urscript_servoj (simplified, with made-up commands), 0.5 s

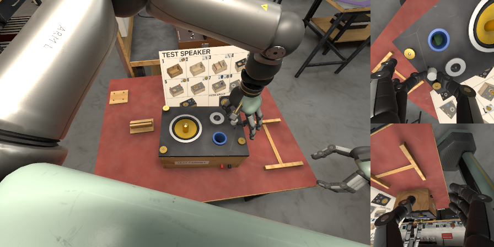R joints 112 92 -119 113 -73 30 -73, 363 -371 963, -6 57 -82, -99 -11 0, 70, tips 0 -45 145, 23 44 147, 0 43 147, -23 43 147. L joints 110 -3 -107 91 -72 20 69, 464 -84 1002, -1 1 -100, 43 90 1, 14, tips 0 17 144, 23 -78 145, 0 -16 146, -23 -78 145. Torso joints 761. Base. Camera 122 12 1473, 52 12 -85, 23 -97 0
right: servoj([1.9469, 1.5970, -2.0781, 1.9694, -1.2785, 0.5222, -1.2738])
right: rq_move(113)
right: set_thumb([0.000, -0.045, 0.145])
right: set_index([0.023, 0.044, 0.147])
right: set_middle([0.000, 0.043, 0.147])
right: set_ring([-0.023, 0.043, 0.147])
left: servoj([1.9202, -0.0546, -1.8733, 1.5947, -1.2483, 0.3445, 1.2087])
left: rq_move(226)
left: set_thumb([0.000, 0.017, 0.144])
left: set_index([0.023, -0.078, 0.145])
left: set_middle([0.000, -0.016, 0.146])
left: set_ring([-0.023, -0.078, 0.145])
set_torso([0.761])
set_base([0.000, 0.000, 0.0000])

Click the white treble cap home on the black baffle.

right: servoj([1.9479, 1.5974, -2.0772, 1.9697, -1.2799, 0.5233, -1.2734])
right: rq_move(112)
right: set_index([0.023, 0.043, 0.147])
right: set_ring([-0.023, 0.044, 0.147])
left: servoj([1.9066, -0.1025, -1.8998, 1.5419, -1.2207, 0.3451, 1.2357])
left: rq_move(254)
left: set_thumb([0.000, -0.007, 0.133])
left: set_middle([0.000, 0.020, 0.125])
set_base([0.000, 0.000, -0.0002])
